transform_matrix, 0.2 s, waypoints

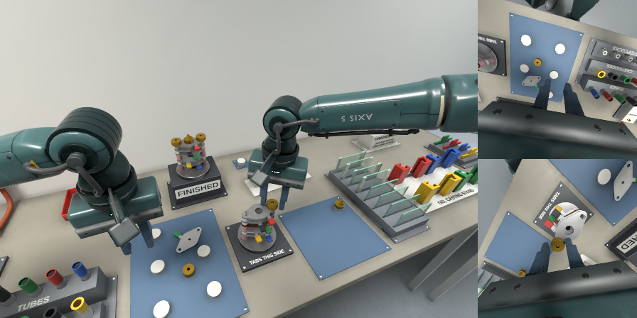R 464 -79 121, -1 0 -100, 30 95 0, 31. L 339 172 157, 1 0 -100, -35 94 0, 26. Base. Head 0 37. Camera 116 -1 504, 80 0 -60, -1 -100 0
right matrix: -0.954 0.299 -0.005 0.464 0.299 0.954 0.003 -0.079 0.006 0.001 -1.000 0.121; gripper: 0.031
left matrix: -0.936 -0.352 0.009 0.339 -0.352 0.936 0.001 0.172 -0.009 -0.002 -1.000 0.157; gripper: 0.026
base: 0.000 0.000 0.000
head: -0.005 0.647

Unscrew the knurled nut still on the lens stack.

right matrix: -0.670 0.742 -0.011 0.464 0.742 0.670 0.007 -0.079 0.013 -0.003 -1.000 0.121
left matrix: -0.935 -0.354 0.009 0.339 -0.354 0.935 0.001 0.172 -0.009 -0.002 -1.000 0.157
